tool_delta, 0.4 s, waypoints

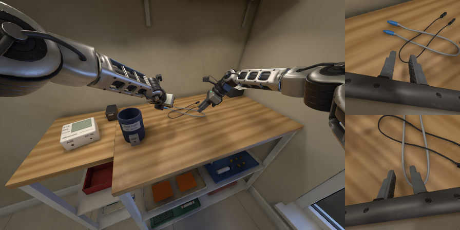R 152 334 532, -52 84 15, 28 0 96, 30. L -32 303 514, 19 70 69, 96 3 -29, 27. Base. Head -12 35. Camera 399, 0 58 81, 100 0 0

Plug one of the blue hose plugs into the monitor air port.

R500500500500500500500 L482501536512505484500 B500500500 E499497
